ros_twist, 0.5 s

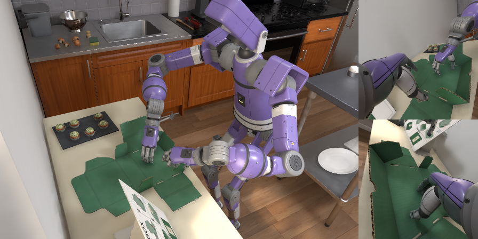R 513 -36 867, 1 0 -100, 69 73 1, 60, tips 14 8 124, 20 84 125, 4 81 125, -12 84 122. L 516 148 983, 3 -41 -91, -74 60 -29, 50, tips 15 -2 125, 15 -91 125, 6 -44 74, -10 -41 66. Base. Camera 947 782 1772, -46 -65 -60, -84 54 5

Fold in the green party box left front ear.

right_twist: {linear: {x: 0.000, y: 0.000, z: 0.000}, angular: {x: 0.00, y: 0.00, z: 0.00}}
right_gripper: {position: 0.045}
right_thumb: {thumb_x: 0.000, thumb_y: 0.000, thumb_z: 0.000}
right_index: {index_x: 0.000, index_y: 0.000, index_z: 0.000}
right_middle: {middle_x: 0.000, middle_y: 0.000, middle_z: 0.000}
right_ring: {ring_x: 0.000, ring_y: 0.000, ring_z: 0.000}
left_twist: {linear: {x: 0.013, y: 0.002, z: 0.015}, angular: {x: 0.03, y: 0.16, z: 0.11}}
left_gripper: {position: 0.049}
left_thumb: {thumb_x: 0.000, thumb_y: 0.000, thumb_z: 0.000}
left_index: {index_x: 0.000, index_y: 0.000, index_z: 0.000}
left_middle: {middle_x: 0.000, middle_y: 0.000, middle_z: 0.000}
left_ring: {ring_x: 0.000, ring_y: 0.000, ring_z: 0.000}
cmd_vel: {linear: {x: 0.000, y: 0.000}, angular: {z: 0.000}}
